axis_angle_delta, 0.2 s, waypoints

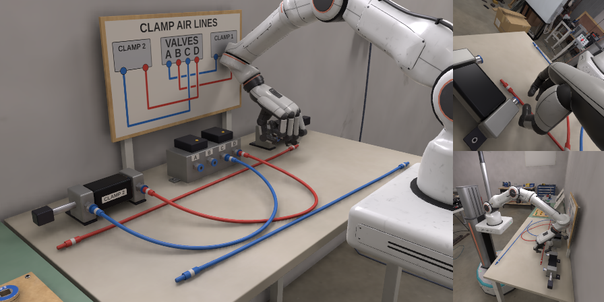R 620 -213 31, 0 1 -100, -95 -32 0, 10, tips 25 44 155, 25 90 157, 8 62 106, -14 57 94, -30 55 85. Base. Camera -125 802 473, 65 -68 -34, -72 -69 -1

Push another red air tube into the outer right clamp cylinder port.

position: 0.0 0.1 -0.4; rotation: 0.01 0.13 -0.99 0.3; gripper: 1.1; thumb: 0.0 0.0 0.0; index: 0.0 0.0 0.0; middle: 0.0 0.0 0.0; ring: 0.0 0.0 -0.1; little: 0.0 0.0 0.0
base: 0.0 0.0 0.0
